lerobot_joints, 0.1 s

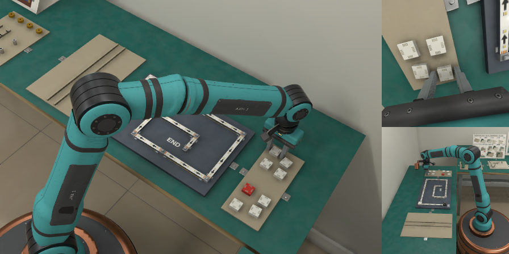R joints 50 15 96 0 69 -33, 533 -554 16, 0 0 -100, 29 96 0, 39. Camera -392 -541 1179, 60 18 -78, 36 -93 7
{"j1.pos": 49.6, "j2.pos": 15.0, "j3.pos": 95.9, "j4.pos": 0.1, "j5.pos": 69.1, "j6.pos": -32.9, "grip.pos": 36}

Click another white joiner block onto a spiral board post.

{"j1.pos": 49.5, "j2.pos": 15.0, "j3.pos": 96.0, "j4.pos": 0.1, "j5.pos": 69.1, "j6.pos": -32.9, "grip.pos": 0}
